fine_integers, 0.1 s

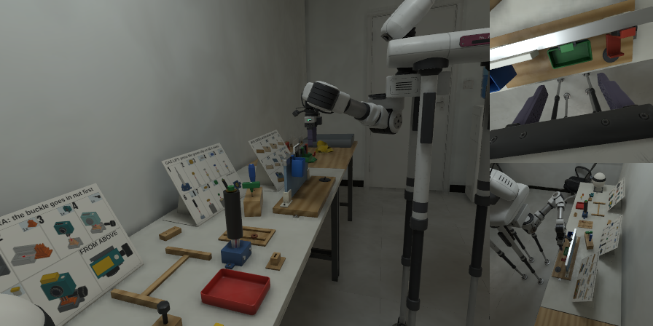R 552 -74 262, 1 -1 -100, -1 -100 1, 80. Base. Camera 259 1381 517, 40 -89 -23, -92 -39 -7
55212,-7428,26232,31340,-184,79,7981,0,0,0

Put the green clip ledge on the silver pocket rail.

52393,-6706,29158,31362,-172,-28,7981,-1,0,0
